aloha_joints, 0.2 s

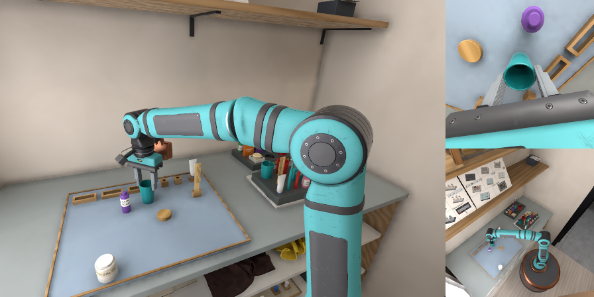R joints -29 8 97 0 75 74, 643 327 82, 0 0 -100, 71 71 0, 51. Camera -88 405 557, 81 -41 -42, -43 -90 5
[-0.512, 0.131, 1.694, -0.001, 1.314, 1.298, 0.46]

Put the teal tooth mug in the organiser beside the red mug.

[-0.506, 0.126, 1.675, -0.001, 1.339, 1.292, 0.43]
